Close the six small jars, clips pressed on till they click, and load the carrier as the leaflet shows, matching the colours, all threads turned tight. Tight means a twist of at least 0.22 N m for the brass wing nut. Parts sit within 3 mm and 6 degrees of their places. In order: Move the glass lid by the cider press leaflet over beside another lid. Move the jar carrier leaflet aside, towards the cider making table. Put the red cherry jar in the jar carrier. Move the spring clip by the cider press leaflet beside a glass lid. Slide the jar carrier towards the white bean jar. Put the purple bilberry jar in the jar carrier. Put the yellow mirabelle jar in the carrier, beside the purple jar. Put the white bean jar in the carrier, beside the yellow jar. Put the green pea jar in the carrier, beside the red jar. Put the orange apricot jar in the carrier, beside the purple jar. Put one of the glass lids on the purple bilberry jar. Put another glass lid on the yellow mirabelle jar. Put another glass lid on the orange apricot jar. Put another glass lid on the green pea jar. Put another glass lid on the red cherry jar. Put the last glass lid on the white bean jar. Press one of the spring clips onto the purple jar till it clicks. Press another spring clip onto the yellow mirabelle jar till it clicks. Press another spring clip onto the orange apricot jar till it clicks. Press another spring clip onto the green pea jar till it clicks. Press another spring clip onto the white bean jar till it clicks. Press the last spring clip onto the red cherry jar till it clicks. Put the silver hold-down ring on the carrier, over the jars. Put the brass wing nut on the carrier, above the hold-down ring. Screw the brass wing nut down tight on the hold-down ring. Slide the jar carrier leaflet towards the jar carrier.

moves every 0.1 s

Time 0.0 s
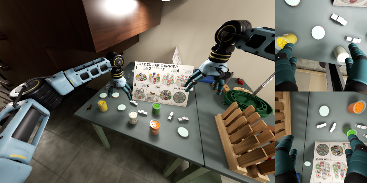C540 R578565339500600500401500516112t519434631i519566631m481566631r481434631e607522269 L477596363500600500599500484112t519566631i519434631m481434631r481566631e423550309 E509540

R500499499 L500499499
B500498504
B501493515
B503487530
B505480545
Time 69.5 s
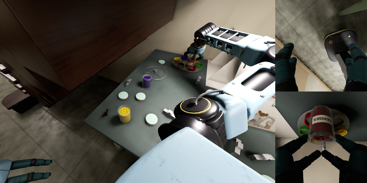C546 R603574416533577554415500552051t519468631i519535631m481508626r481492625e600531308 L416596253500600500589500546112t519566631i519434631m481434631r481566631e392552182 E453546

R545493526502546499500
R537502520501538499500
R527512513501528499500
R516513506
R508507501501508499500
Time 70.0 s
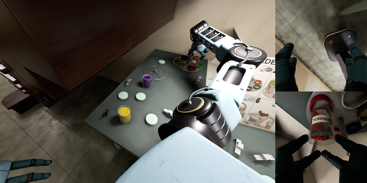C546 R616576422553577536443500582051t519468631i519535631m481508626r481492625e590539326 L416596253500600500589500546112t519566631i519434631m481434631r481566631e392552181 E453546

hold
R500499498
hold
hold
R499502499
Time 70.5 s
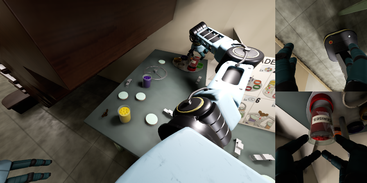C546 R616577423554577535445500583051t519468631i519535631m481508626r481492625e589540327 L416596253500600500589500546112t519566631i519434631m481434631r481566631e392552181 E453546

R499506499
R499511499
R499514498
R499517498
R500518498
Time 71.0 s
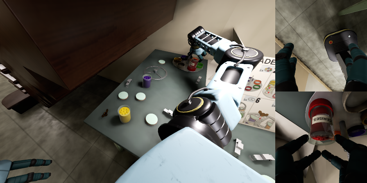C546 R616582423554576536445500583051t519468631i519535631m481508626r481492625e589540327 L416596253500600500589500546112t519566631i519434631m481434631r481566631e392552181 E453546

R500513498
R500507498
hold
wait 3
Rt500513497i500478495
Rt500504499i500493499
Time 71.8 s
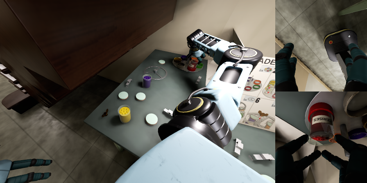C546 R616585423554577536445500583053t519467631i519536631m481508626r481492625e589541327 L416596253500600500589500546112t519566631i519434631m481434631r481566631e392552182 E453546

Rt500499500i500501500m500501500r500499500
Rt500497500i500503500m500503500r500497500
R500499499t500495500i500505500m500506501r500494501
Rt500487500i500513500m500526505r500474505
Rt500490500i500509500m500527505r500472505
Rt500498500i500502499m500523503r500477503
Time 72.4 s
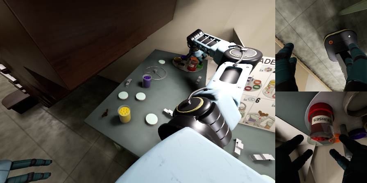C546 R616585423554577535445500583075t519455631i519546631m481531631r481469630e589541327 L416596253500600500589500546112t519566631i519434631m481434631r481566631e392552182 E453546

Ri500496500m500513501r500487501
Rm500507500r500493500
R500498499i500497500m500504500
R499490498r500498500
R496482496499499500500
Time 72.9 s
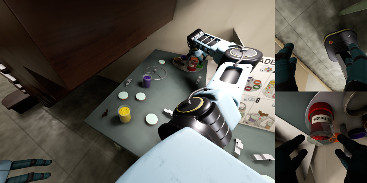C546 R616584423554577535445500583068t519458631i519542631m481541631r481459631e589541327 L416596253500600500589500546112t519566631i519434631m481434631r481566631e392552181 E453546

R487477489494494500500
R477478482489488500500t500506500i500494500m500494500r500507500e506492492
R473487477482481500500t500512500i500488500m500488500r500513500
R472498475477476501500t500512500i500488500m500488500
R474507472473471501500t500504500i500496500m500497500r500503500
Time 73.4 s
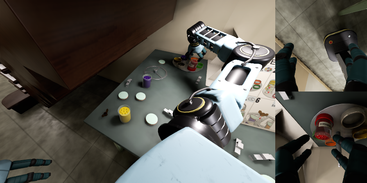C546 R607579416547583530429515569046t519469631i519531631m481531631r481470631e591537324 L416595253500600500589500546112t519566631i519434631m481434631r481566631e392552182 E453546

R475512469469468502500t500505499i500492499m500492499r500508499
R479513464466465502500t500504500i500495500m500495500r500504500
R482514461463462502500t500505499i500492499m500492499r500507499
R488513460461460502500t500502500i500498500m500499500r500501500
R494512460460459502500t500505499i500492498m500492498r500508498
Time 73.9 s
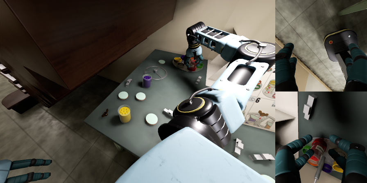C546 R600584402536593508407535514034t519474630i519525631m481525630r481475630e593535321 L416595253500600500589500546112t519566631i519434631m481434631r481566631e392552182 E453546

R501510461460459502500t500500501i500501501m500501501r500499501
R508508464460459502500i500502501m500502501
R515506468462461502500i500504501
R520505473464463502500
R524503479467466502500
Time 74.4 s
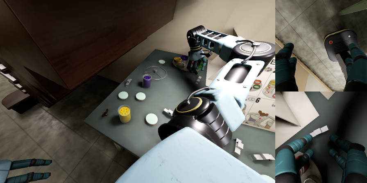C546 R604588389537591480417522449035t519474631i519526631m481525631r481475631e591535323 L416595253500600500589500546112t519566631i519434631m481434631r481566631e392552182 E453546

R525502484470469501500r500499500
R525502489474473501500
R522501493479478500500
R516500495486485500500
hold
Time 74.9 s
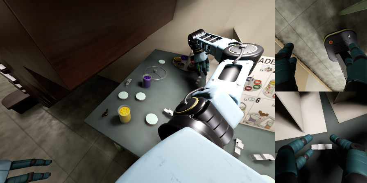C546 R613588385545583466438501421036t519474631i519526631m481525631r481474631e588538327 L416595253500600500589500546112t519566631i519434631m481434631r481566631e392552181 E453546

hold
hold
hold
hold
R501509497
R502517494t500501500i500499500m500499500r500501500
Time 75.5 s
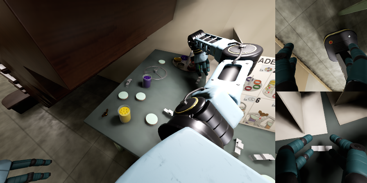C546 R613589385546582466440500420036t519474631i519526631m481525631r481474631e588538327 L416595253500600500589500546112t519566631i519434631m481434631r481566631e392552182 E453546

R504523493t500505499i500493499m500493499r500507499
R505523493t500504500i500496500m500497500r500504500
R504516495t500506499i500491498m500491498r500509498
Rt500501500i500499500m500499500r500501500
Rt500499500i500501500m500501500r500499500
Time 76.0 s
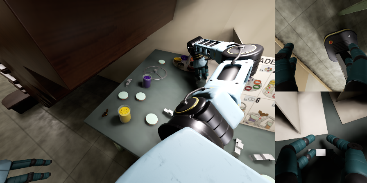C546 R615596383546582466440500420024t519480631i519519630m481519630r481480630e589538326 L416595253500600500589500546112t519566631i519434631m481434631r481566631e393552182 E453546

Rt500505501i500496501m500496501r500504501
Rt500503500i500499500m500500501r500501500
Rt500505498i500492498m500493498r500508498
Rt500508496i500486494m500485494r500516494
Rt500511495i500481491m500480491r500521491
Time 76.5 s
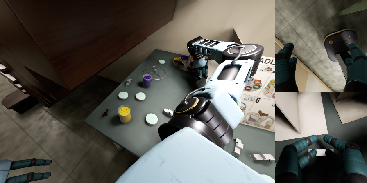C546 R615596383546582466439500420006t519488628i519509628m481516630r481483630e589538326 L416595253500600500589500546112t519566631i519434631m481434631r481566631e392552182 E453546

R500501499i500486494
Rt500504498i500493497
Rt500499500i500499500m500486494r500515494
Rt500493503i500509504m500496499r500505499
Rt500491503i500513505m500500501r500501500
Rt500495502i500508503m500496499r500504499
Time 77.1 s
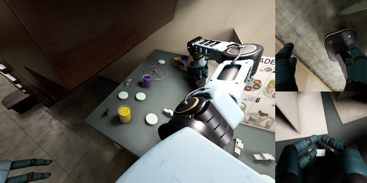C546 R615596383546582466439500420009t519485629i519510628m481517630r481483630e589538326 L416595254500600500589500546112t519566631i519434631m481434631r481566631e393552182 E453546

Rt500504498i500495497m500488495r500513495
Rt500511496i500485493m500481492r500520492
hold
Rt500504498i500493497r500519492
Rt499500500i500499500m500486494r500515494
Rt500493503i500509504m500496499r500505499
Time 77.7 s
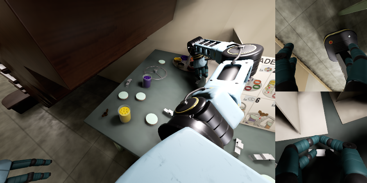C546 R615596383546582466439500420000t519491627i519504625m481516630r481483630e589538326 L416595254500600500589500546112t519566631i519434631m481434631r481566631e393552182 E453546

Rt500491503i500513505m500500501r500501500
Rt500495502i500508503m500496499r500504499
Rt500504498i500495497m500488495r500513495
Rt500510496i500485493m500481492r500520492
Ri500487494
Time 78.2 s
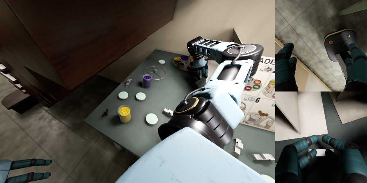C546 R615596383546582466439500420002t519489628i519506626m481516630r481483630e589538326 L416595254500600500589500546112t519566631i519434631m481434631r481566631e393552182 E453546

Ri500493497r500519492
Rt500500501i500500501m500486494r500515494
Rt500494503i500509504m500496499r500505499
Rt500491503i500513505m500500501r500501500
Rt500495501i500508503m500496499r500504499
Rt500504498i500495497m500487495r500513495
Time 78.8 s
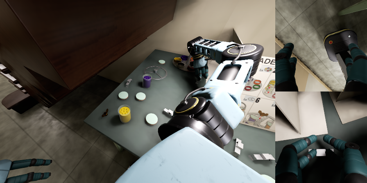C546 R615596383546582466439500420014t519483630i519513629m481517630r481482630e589538326 L416595254500600500589500546112t519566631i519434631m481434631r481566631e393552182 E453546

Rt500511496i500485493m500481492r500519492
Rt500509497
Rt500504498i500493497
Rt500499500i500499500m500486494r500515494
Rt500494503i500509504m500496499r500505499
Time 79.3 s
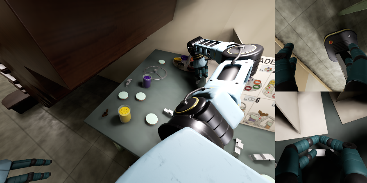C546 R615596383546582466439500420000t519490627i519504625m481516630r481483630e589538326 L416595254500600500589500546112t519566631i519434631m481434631r481566631e393552182 E453546

Rt500491503i500513505m500500501r500501500
Rt500495502i500508503m500496499r500504499
Rt500504498i500495497m500488495r500513495
Rt500510496i500485493m500481492r500520492
Ri500487494
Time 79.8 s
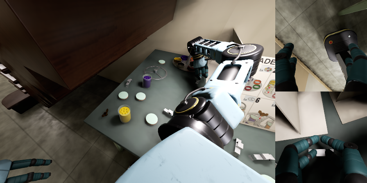C546 R615596383546582466439500420000t519490627i519504625m481516630r481483630e589538326 L416595254500600500589500546112t519566631i519434631m481434631r481566631e393552182 E453546

Ri500493497r500519492
Rt500500501i500500501m500486494r500515494
Rt500494503i500509504m500496499r500505499
Rt500491503i500513505m500500501r500501500
Rt500495501i500508503m500496499r500504499
Rt500504498i500495497m500487495r500513495
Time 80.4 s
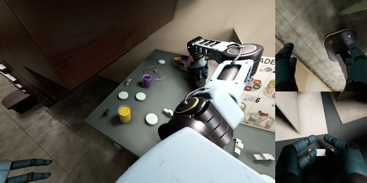C546 R615596383546582466439500420013t519484630i519513629m481517630r481482630e589538326 L416595254500600500589500546112t519566631i519434631m481434631r481566631e393552182 E453546

Rt500511496i500485493m500481492r500519492
hold
Rt500504498i500493497
Rt500499500i500499500m500486494r500515494
Rt500493503i500509504m500496499r500505499
Rt500491503i500513505m500501500r500501500
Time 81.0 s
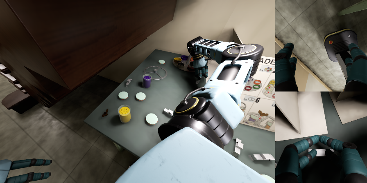C546 R615596383546582466439500420000t519489628i519505626m481516630r481483630e589538326 L416595254500600500589500546112t519566631i519434631m481434631r481566631e393552182 E453546

R500499499t500495502i500508503m500496499r500504499
R498491498499501500500t500504498i500495497m500487495r500513495e501502499
R492483494499502500500t500511496i500485493m500481492r500519492e503498497
R476482485500507500500t500509496
R460487475500511500500i500493497e504482490
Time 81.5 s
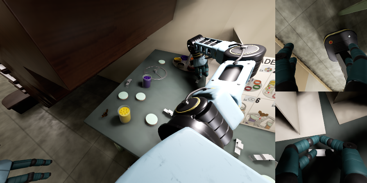C546 R612593381545582464438500422000t519491627i519503625m481516630r481483630e590538325 L416596253500600500589500546112t519566631i519434631m481434631r481566631e392552181 E453546

R446493467500515500500t500499500i500499500m500486494r500515494e501475490
R439496463500518500500t500494503i500509504m500495499r500505499e496469491
R435498461499519500500t500491503i500513505m500500501r500501500e491467493
R434498460499520501500t500495502i500508503m500496499r500504499e486465495
R433498460499520501500t500504499i500495498m500487495r500513495e483465496
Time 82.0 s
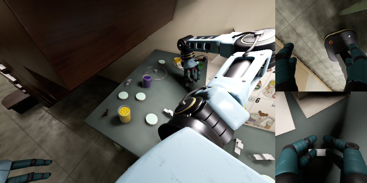C546 R589591368537582456422501437013t519483630i519513629m481518631r481482630e589526321 L416596253500600500589500546112t519566631i519434631m481434631r481566631e392552182 E453546

R433498460499520501500t500511496i500485493m500480491r500519491e486472496
R433498460499520501500i500487494
R433499459499520502500t500504498i500493496r500518492
R434499460499519502500t500499500i500499500m500485494r500514494
R434498460499519501500t500493502i500509503m500495498r500504498
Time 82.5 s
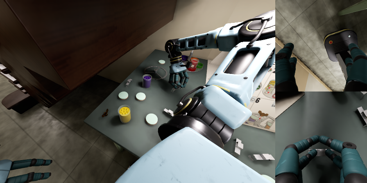C546 R563591353525582448409501459000t519490627i519503625m481516630r481484630e585517320 L416596253500600500589500546112t519566631i519434631m481434631r481566631e393552182 E453546

R434498460499519501500t500491503i500513505m500499500r500500501
R434498460499520501500t500495502i500508503m500496499r500504499
R435498460499520502500t500504498i500495498m500487495r500513495
R438498462500519502500t500511495i500485493m500481491r500520491
R447498467500516501500t500509497i500487494m500481492
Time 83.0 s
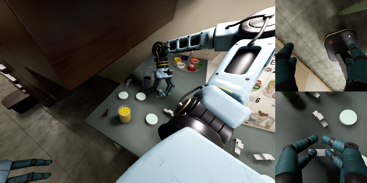C546 R537591337511582444402501482001t519489627i519506626m481516630r481483630e583517321 L416596253500600500589500546112t519566631i519434631m481434631r481566631e393552182 E453546

R459499475500513501500i500493497m500482492
R474505484t500500501i500499500m500486494r500515494
R487512491t500493503i500509504m500496499r500505499e500510507
R495517496t500491503i500512505m500501500r500501500
R499518499t500495502i500508503m500496499r500504499
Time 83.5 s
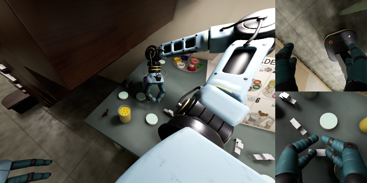C546 R526593331505582443400501493008t519485629i519510628m481517630r481482630e582518323 L416596253500600500589500546112t519566631i519434631m481434631r481566631e393552182 E453546

R500513499t500504498i500495497m500487495r500513495
Rt500510496i500485493m500480492r500519492
Ri500487494m500481492r500519492
Ri500493497
Rt499500500i500499500m500486494r500515494
Rt500494503i500509504m500495499r500505499
